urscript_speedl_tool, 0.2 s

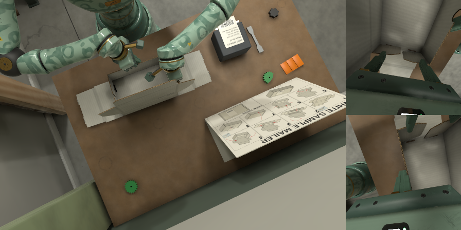R -130 983 300, 37 93 0, 33 -13 -94, 0. L -3 968 254, -1 100 3, -36 -3 93, 90. Base. Camera 1051, 1 100 9, 100 -1 0

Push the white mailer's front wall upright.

speedl(in_tool([-0.008, -0.002, -0.004, 0.01, -0.01, 0.00]), a=5) # right
rq_move(255) # right
speedl(in_tool([0.002, 0.009, 0.013, 0.13, -0.02, 0.01]), a=5) # left
rq_move(45) # left
set_base([0.000, 0.000, 0.00])
